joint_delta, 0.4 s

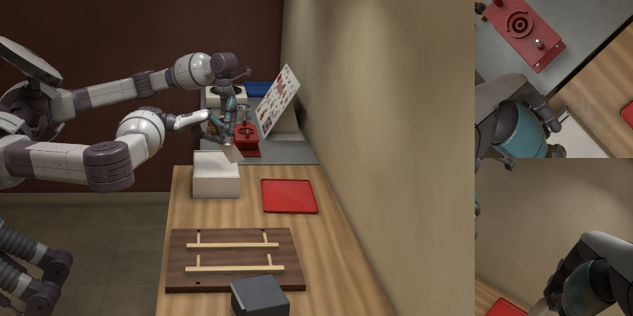R joints 137 37 -96 125 16 -86 94, 791 -10 206, 71 1 -70, 70 0 71, 0, tips 20 54 150, 30 63 154, 5 60 152. L joints 128 42 -70 83 96 -104 123, 829 174 177, -10 -72 -68, -15 -67 73, 20, tips 22 -38 153, 30 -78 155, 6 -79 155. Torso joints 285. Base. Camera 739 -1707 866, 6 92 -40, 100 -6 3

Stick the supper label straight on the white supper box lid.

R496418505468505451511501t506516493i499482492m500499500 L500500500501500499502501t500500500i500500500m500500500 T499 B500500500
